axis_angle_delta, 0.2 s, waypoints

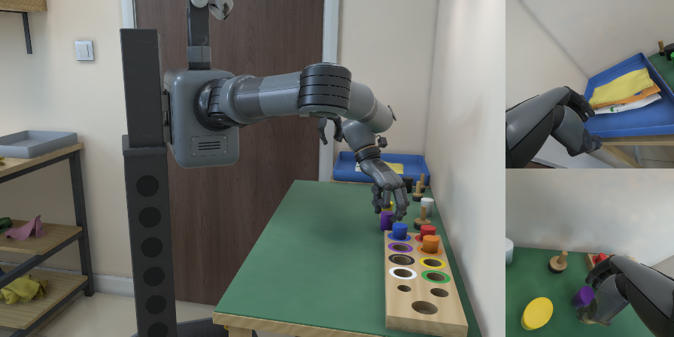R 457 -332 810, 1 0 -100, 24 -97 0, 46, tips 17 16 124, 26 78 124, 6 78 125, -13 40 66. L 571 244 876, 17 -1 -99, -99 4 -17, 37, tips 17 -20 124, 26 -73 125, 6 -73 125, -15 -73 121. Base. Camera -157 -1297 1220, 26 93 -26, 96 -27 -1

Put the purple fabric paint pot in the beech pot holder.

right position: 0.0 0.0 -0.2; gripper: 4.6; thumb: 0.0 0.0 0.0; index: 0.0 0.0 0.0; middle: 0.0 0.0 -0.1; ring: 0.0 0.0 0.0
left position: 0.0 0.0 0.0; gripper: 3.7; thumb: 0.0 0.0 0.0; index: 0.0 0.0 0.0; middle: 0.0 0.0 0.0; ring: 0.0 0.0 0.0
base: 0.0 0.0 0.0
